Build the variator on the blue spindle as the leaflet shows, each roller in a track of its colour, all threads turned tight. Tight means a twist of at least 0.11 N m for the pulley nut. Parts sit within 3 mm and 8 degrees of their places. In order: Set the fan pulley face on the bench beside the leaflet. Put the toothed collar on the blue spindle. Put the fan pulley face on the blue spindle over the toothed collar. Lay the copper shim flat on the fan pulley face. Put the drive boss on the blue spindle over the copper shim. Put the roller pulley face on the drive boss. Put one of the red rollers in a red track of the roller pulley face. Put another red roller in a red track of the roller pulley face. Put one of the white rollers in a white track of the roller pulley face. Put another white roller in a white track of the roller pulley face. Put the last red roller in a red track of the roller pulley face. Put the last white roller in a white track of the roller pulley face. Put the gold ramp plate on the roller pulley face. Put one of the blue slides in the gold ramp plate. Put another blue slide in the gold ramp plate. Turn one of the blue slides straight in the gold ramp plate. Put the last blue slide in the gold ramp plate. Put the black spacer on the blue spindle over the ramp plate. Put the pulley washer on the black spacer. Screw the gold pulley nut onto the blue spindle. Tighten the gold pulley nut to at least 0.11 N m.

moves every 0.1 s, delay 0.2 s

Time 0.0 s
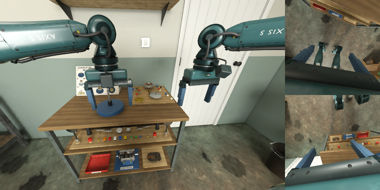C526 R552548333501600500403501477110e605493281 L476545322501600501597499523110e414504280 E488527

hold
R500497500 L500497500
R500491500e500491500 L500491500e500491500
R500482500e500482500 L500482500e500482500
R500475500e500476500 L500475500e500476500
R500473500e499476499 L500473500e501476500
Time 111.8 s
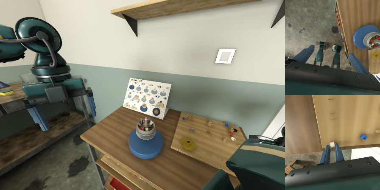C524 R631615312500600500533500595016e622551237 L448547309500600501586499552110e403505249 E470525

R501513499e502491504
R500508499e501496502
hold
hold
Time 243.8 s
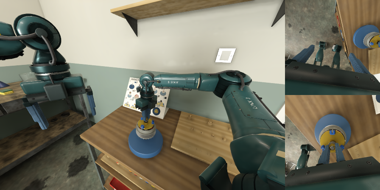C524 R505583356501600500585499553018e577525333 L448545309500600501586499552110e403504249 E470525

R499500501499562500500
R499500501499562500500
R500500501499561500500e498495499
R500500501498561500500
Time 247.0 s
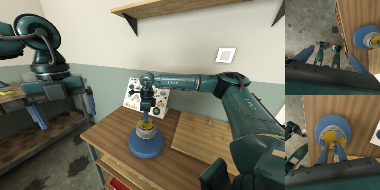C524 R505583356500600500503500600027e577527333 L448545309500600501586499552110e403504249 E470525

R500500500501439501500
R499500500501439501500
R500500500501438500500
R500500500501438500500e501501500
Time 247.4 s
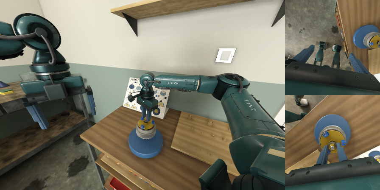C524 R505583356500600500426500567027e578529334 L448545309500600501586499552110e403504249 E470525

R500500500501439501500
R500500500501439501500
R500500500502443500500
R500500500501463500500
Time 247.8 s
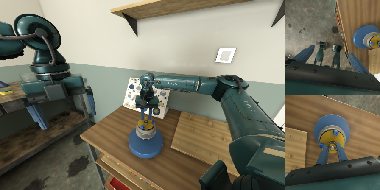C524 R505583356500600500403500476027e578531334 L448546309500600501586499552110e403504249 E470525

R500500500500485500500
hold
hold
R500500500500501500480
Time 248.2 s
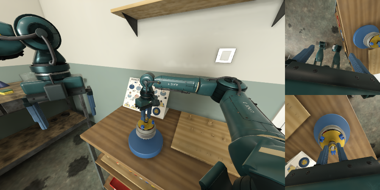C524 R505583356500600500423500436027e578532334 L448546309500600501586499552110e403504249 E470525

R500500500500505500500
R499500500500525500500e500495499
R499500500499547499500
R499500500499558499500
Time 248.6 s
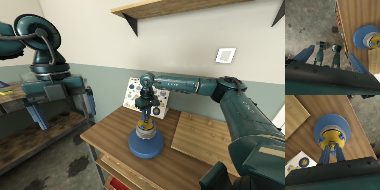C524 R505583356500600500421500438018e578532334 L448546309500600501586499552110e403504249 E470525

R499500500499561500500
R499500500499561500500e500495499
R499500500499561500500
R499500500499561500500
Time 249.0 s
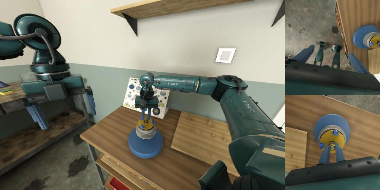C524 R505583356500600500400500508018e577530334 L448545309500600501586499552110e403504249 E470525

R499500500499562500500
R499500500498562500500e500496499
R499500500498562500500
R499500500498561500500
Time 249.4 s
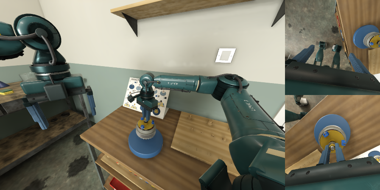C524 R505584356501600501442500581018e577529334 L448545309500600501586499552110e403504249 E470525

R499500500499561500500
R499500500499561500500e499494499
R499500500498561500500
R499500500498561500500
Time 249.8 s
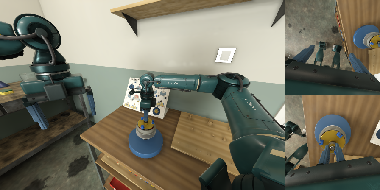C524 R505583356500600501525499597018e577528333 L448545309500600501586499552110e403504249 E470525

R499500500498562500500
R499500500498562500500e499495499
R499500500498562501500
R499500500498561501500
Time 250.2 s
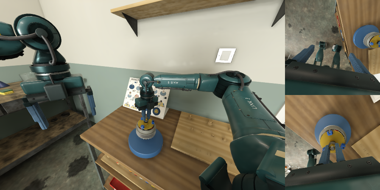C524 R505584356501600501590499543018e577526333 L448545309500600501586499552110e403504249 E470525

R499500500499561500500e499495499
R499500500499561500500
R499500500498561500500
R499500500498562500500e498494499
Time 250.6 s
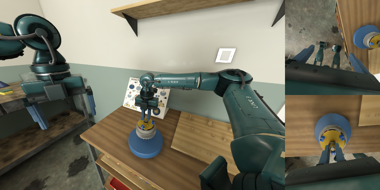C524 R505584356500600500591500459018e577524332 L448545309500600501586499552110e403504249 E470525

R499500500498558500500
R499500500499537500500
R499500500499515500500
hold
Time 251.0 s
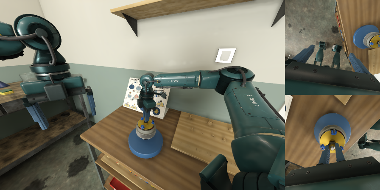C524 R505584356500600501528501404018e577522332 L448546309500600501586499552110e403504249 E470525

hold
R500500500500500500500
hold
hold
hold
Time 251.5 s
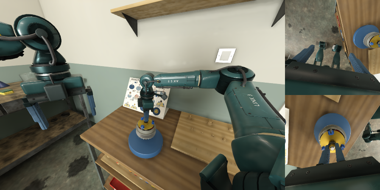C524 R505584356500600501515501401018e577522332 L448546309500600501586499552110e403504249 E470525

R499500500500500500510
R500500500500500500509
R500500500
hold
R500500500500498500500
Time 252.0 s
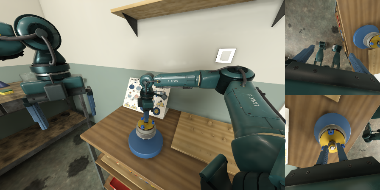C524 R505584356500600501515501401027e577522332 L448546309500600501586499552110e403504249 E470525

R500500500500479500500
R500501500500457500500
R500501500501443500500
R500500500501439501500e500503501
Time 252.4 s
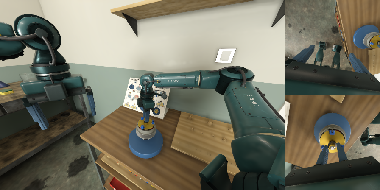C524 R505584356500600500534500406027e577522332 L448546309500600501586499552110e403504249 E470525

R500500500501438501500
R500500500501439500500
R500500500501439500500
R500500500502439501500e501503500
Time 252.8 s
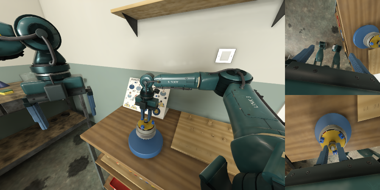C524 R505584356500600500593500464027e577524333 L448546309500600501586499552110e403504249 E470525

R500500500502439501500
R500500500501438501500
R500500500501438500500
R500500500501439500500e500502501
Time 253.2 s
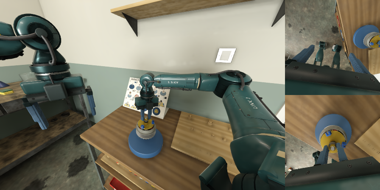C524 R505584356500600500582500558027e577526333 L448545309500600501586499552110e403504249 E470525

R500500500501439500500
R500500500501439501500
R500501500501439501500e501503500
R500500500501439501500
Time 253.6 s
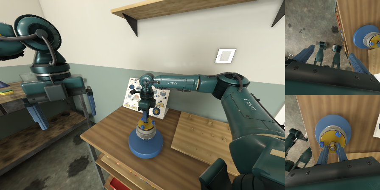C524 R505584356500600500520500598027e577528333 L448546309500600501586499552110e403504249 E470525

R500499500501438500500
R501500500501438500500
R500500500501439501500e501502500
R500500500501439501500
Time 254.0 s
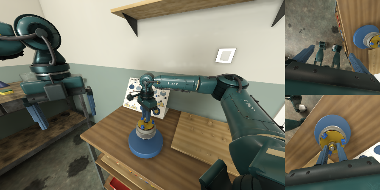C524 R505584356500600500437500578027e577529334 L448546309500600501586499552110e403504249 E470525

R500500500502439501500
R500501500501439500500e499502501
R500500500501439500500
R499500500501440500500
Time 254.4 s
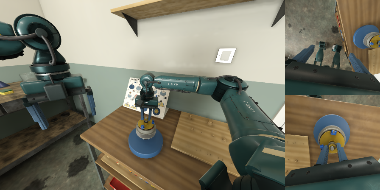C524 R505584356500600500400500502027e578531334 L448546309500600501586499552110e403504249 E470525

R500500500501458500500
R500500500500481500500
hold
hold
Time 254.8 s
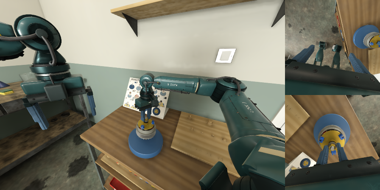C524 R505584356500600500422500438027e577532334 L448546309500600501586499552110e403504249 E470525

R500500500500500500480
R500500500500503501500
R500500500500522500500e501497499
R500500499500542500500
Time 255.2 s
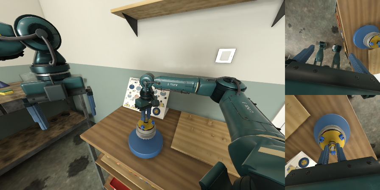C524 R505584356500600500422500437019e577532334 L448546309500600501586499552110e403504249 E470525

R500500499499553500500
R500500499499556500500e500496499
R500500499499556500500
R500500499498555500500
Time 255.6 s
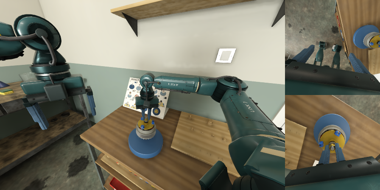C524 R505584356500600501400500490018e578531334 L448546309500600501586499552110e403504249 E470525

R500500499498555500500
R499500499498556500500e499497500
R499500499498556500500
R499500499498556500500
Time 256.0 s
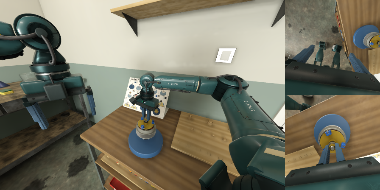C524 R505584356500600501423500564018e578530334 L448545309500600501586499552110e403504249 E470525

R499500499499556500500e499495499
R499500500499556500500
R499500500498556500500
R499500500498556500500
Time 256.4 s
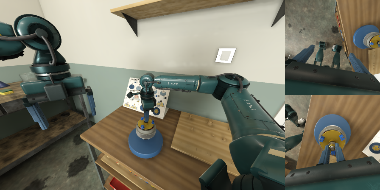C524 R505584356500600501492499600018e577528333 L448546309500600501586499552110e403504249 E470525

R499500500498556500500e500495499
R499500500498555500500
R499500500498555500500
R499500500499554500500
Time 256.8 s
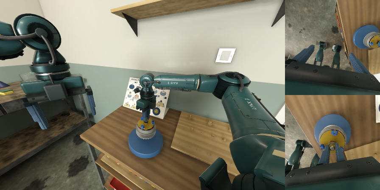C524 R505584356501600500566499576018e577527333 L448545309500600501586499552110e403504249 E470525

R499500500499546500500
R499500500499536501500e500496499
R499500500499531501500
R499500500499530500500
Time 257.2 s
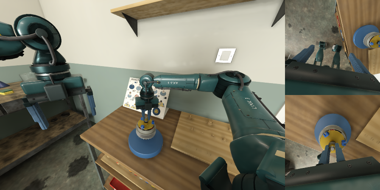C524 R505584356501600500599499516018e577526333 L448546309500600501586499552110e403504249 E470525

R499500500499530501500
R499500500499530501500
R500500500499530500500
R500500500499530500500
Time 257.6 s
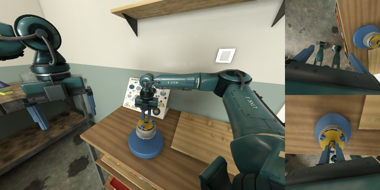C524 R505584356500600500596500473018e577525333 L448546309500600501586499552110e403504249 E470525

R500500500499530500500
R500500500499528500500e501495498
R500500500499518500500
R500500500499508500500
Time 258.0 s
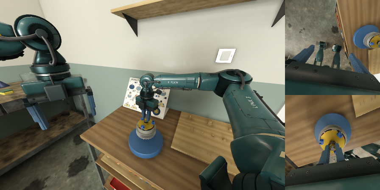C524 R505584356500600500577500436018e577525333 L448546309500600501586499552110e403504249 E470525

hold
hold
R500500500500501500540
R500500500500500500540
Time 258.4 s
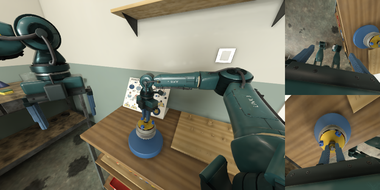C524 R505584356500600500570500428018e577523332 L448546309500600501586499552110e403504249 E470525

R500500500500500500540
R500500500500500500533
hold
hold
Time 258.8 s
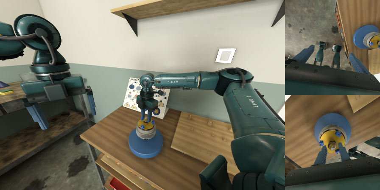C524 R505584356500600500570500428040e577523332 L448546309500600501586499552110e403504249 E470525

hold
hold
R500498500
R500486500
R501471498
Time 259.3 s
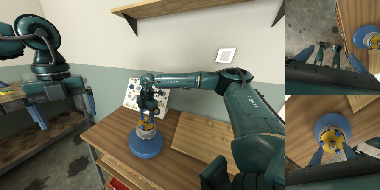C524 R505584356500600500570500428060e577523332 L448546309500600501586499552110e403504249 E470525

R503457493
R505452487
R506458486
R505470488
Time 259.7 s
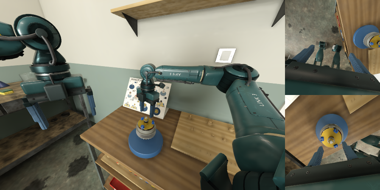C524 R506571355500600500569500428060e578520331 L448546309500600501586499552110e403504249 E470525

R503485494
hold
R500500500
hold
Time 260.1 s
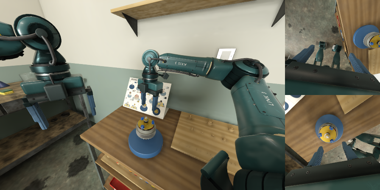C524 R508560351500600500569500428060e580516329 L448546309500600501586499552110e403504249 E470525

hold
hold
hold
hold
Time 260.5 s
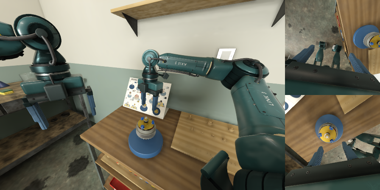C524 R508560351500600500569500428060e580516329 L448546309500600501586499552110e403504249 E470525

hold
hold
hold
hold
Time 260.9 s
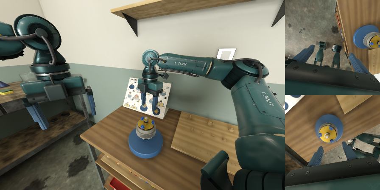C524 R508560351500600500569500428060e580516329 L448546309500600501586499552110e403504249 E470525

done
